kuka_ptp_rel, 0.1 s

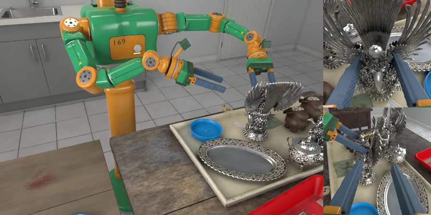R joints 57 -1 -59 89 -136 44 13, 425 215 239, 39 86 -32, 90 -43 -8, 48. L joints 116 93 -123 86 -60 37 -39, 453 395 176, 76 -23 -61, -28 -96 1, 53. Torso joints 791. Camera 975 -211 574, -78 33 -54, 38 93 1

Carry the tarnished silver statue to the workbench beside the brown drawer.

R: PTP_REL {A1 0.86, A2 -3.38, A3 -0.77, A4 -6.36, A5 0.91, A6 -2.86, A7 -2.22}
L: PTP_REL {A1 0.02, A2 0.49, A3 0.20, A4 0.80, A5 1.15, A6 0.48, A7 -1.94}
L: GRIP(43.2)
